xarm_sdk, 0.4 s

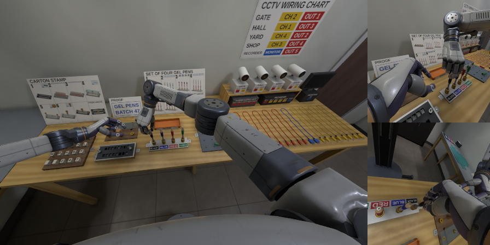R 543 120 137, 0 0 -100, -81 58 0, 4, tips 15 37 125, 24 56 126, 6 57 126, -10 40 66, -21 39 59. L 533 249 175, 3 -73 -68, -92 24 -30, 10, tips 15 -29 124, 15 -64 125, 7 -44 74, -10 -40 66, -21 -39 60. Base. Head -7 49. Camera 127 -9 656, 66 -8 -75, -12 -99 0
right.set_servo_cartesian([542.7, 119.5, 137.5, -179.8, 0.0, -125.7])
right.set_gripper_position(37)
right.move_thumb(14.9, 37.3, 124.5)
right.move_index(24.2, 56.0, 125.7)
right.move_middle(6.1, 56.8, 125.6)
right.move_ring(-9.6, 39.9, 65.8)
right.move_little(-21.5, 39.3, 59.1)
left.set_servo_cartesian([533.3, 249.1, 174.8, -156.1, -41.9, -121.3])
left.set_gripper_position(89)
left.move_thumb(15.2, -29.0, 124.0)
left.move_index(15.4, -64.3, 124.9)
left.move_middle(6.5, -43.7, 74.1)
left.move_ring(-9.9, -40.1, 66.0)
left.move_little(-21.0, -39.0, 59.5)
base.move(0.0, 0.0, 0.0)
head.move(-6.9, 48.7)

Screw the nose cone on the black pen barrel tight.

right.set_servo_cartesian([543.4, 119.3, 137.2, -179.9, 0.0, -132.7])
right.set_gripper_position(0)
right.move_thumb(15.9, 45.3, 121.6)
right.move_index(23.3, 50.1, 123.7)
right.move_middle(6.1, 50.6, 123.0)
right.move_ring(-9.5, 40.2, 60.7)
right.move_little(-20.4, 40.4, 54.9)
left.set_servo_cartesian([533.4, 248.9, 174.8, -156.1, -41.9, -121.3])
left.set_gripper_position(90)
left.move_thumb(15.2, -28.5, 124.0)
left.move_index(15.3, -64.4, 124.8)
left.move_middle(6.4, -43.6, 73.4)
left.move_little(-20.7, -39.0, 59.6)
base.move(0.0, -0.1, 0.0)
